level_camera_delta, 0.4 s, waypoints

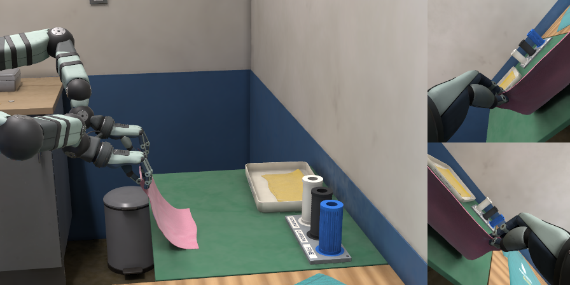R -178 599 1554, 43 90 5, 89 -44 12, 0, tips 12 33 105, 20 39 104, 3 40 107, -10 38 102. L -203 597 1758, 44 90 5, -89 44 -12, 0, tips 12 -33 105, 17 -42 105, 2 -39 106, -11 -38 102. Base. Camera 780, 0 30 95, 100 1 0

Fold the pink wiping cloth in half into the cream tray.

R494420499499500508500t502519492i496490496m501493496r500500500 L492421499499500509500t502480492i499512495m501506497r500500500 B500500500
